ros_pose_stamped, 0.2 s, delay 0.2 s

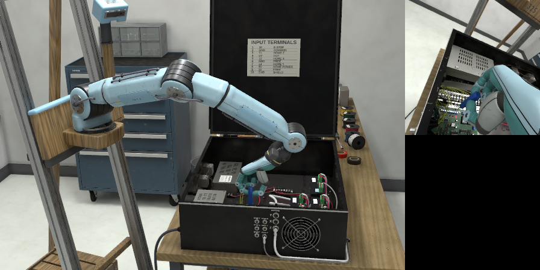R 799 -76 886, -4 -17 -98, -100 2 4, 3, tips 17 33 106, 19 58 108, 6 45 65, -10 43 58, -22 41 53. Camera 1310 -1494 1633, -40 85 -34, 91 42 -3
pose: {position: {x: 0.7994, y: -0.0762, z: 0.8860}, orientation: {x: 0.700, y: -0.709, z: 0.046, w: 0.075}}
gripper: {position: 0.0031}
thumb: {thumb_x: 0.0174, thumb_y: 0.0333, thumb_z: 0.1063}
index: {index_x: 0.0185, index_y: 0.0582, index_z: 0.1076}
middle: {middle_x: 0.0063, middle_y: 0.0447, middle_z: 0.0653}
ring: {ring_x: -0.0098, ring_y: 0.0426, ring_z: 0.0579}
little: {little_x: -0.0218, little_y: 0.0407, little_z: 0.0528}

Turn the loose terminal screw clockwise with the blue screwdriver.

pose: {position: {x: 0.8023, y: -0.0754, z: 0.8841}, orientation: {x: 0.377, y: -0.923, z: 0.016, w: 0.083}}
gripper: {position: 0.0000}
thumb: {thumb_x: 0.0175, thumb_y: 0.0361, thumb_z: 0.1051}
index: {index_x: 0.0193, index_y: 0.0535, index_z: 0.1054}
middle: {middle_x: 0.0063, middle_y: 0.0447, middle_z: 0.0652}
ring: {ring_x: -0.0099, ring_y: 0.0427, ring_z: 0.0578}
little: {little_x: -0.0216, little_y: 0.0407, little_z: 0.0527}
